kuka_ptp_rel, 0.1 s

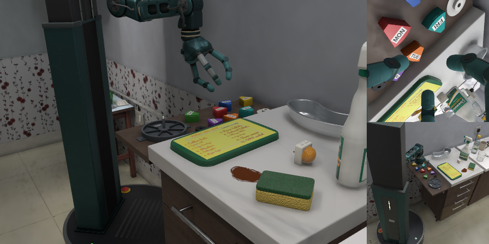R joints 24 -9 106 -1 -96 -1, 394 -141 79, 60 -27 -75, 70 -29 66, 54, tips 0 -35 152, 30 17 153, -30 17 153. Torso joints 811. Base. Camera 510 -1242 391, -19 91 -37, 98 19 -4

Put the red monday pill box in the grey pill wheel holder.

PTP_REL {A1 -1.48, A2 4.34, A3 -5.47, A4 -4.35, A5 -4.83, A6 -6.94}
GRIP(54.3)
